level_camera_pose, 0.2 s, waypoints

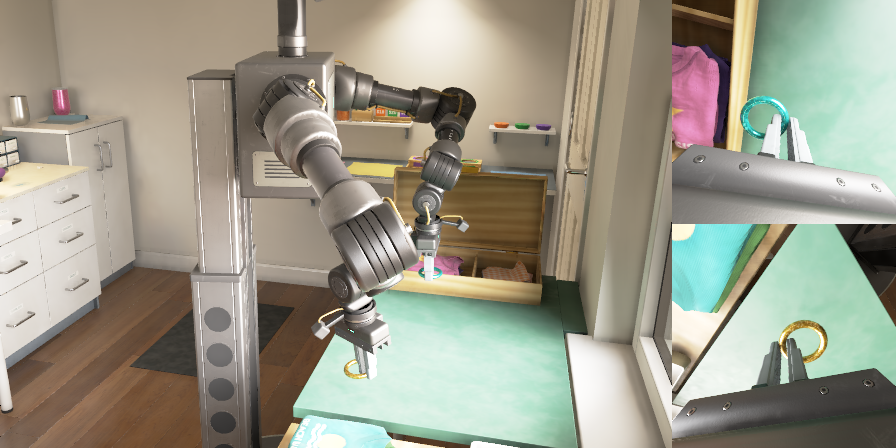R 66 682 1174, 15 98 11, -65 1 76, 10. L 243 651 1601, 7 100 7, -25 8 -96, 11. Base. Camera 742, 0 31 95, 100 -1 0
R517671543515598511435501576010 L561663650507600507475508404011 B500500500

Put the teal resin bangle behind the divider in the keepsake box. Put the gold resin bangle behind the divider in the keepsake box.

R520669545521596517435501576008 L566660653508599509475511404008
